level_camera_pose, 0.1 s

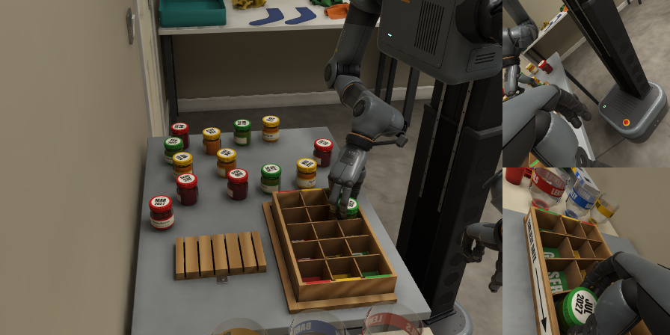R 233 711 972, 0 100 0, -61 0 -79, 47, tips 16 14 123, 26 78 124, 6 77 124, -14 43 56. L 443 665 698, 0 100 0, 13 0 -99, 60, tips 16 -8 124, 27 -85 125, 6 -85 125, -13 -40 67. Camera 793, 0 53 85, 100 0 0
R558678493500600500439500421047t500500500i500500500m500500500r500500500 L611666424500600500513500401060t500500500i500500500m500500500r500500500

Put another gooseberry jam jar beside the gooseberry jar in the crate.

R558678493500600500439500421045i500501500m500501500
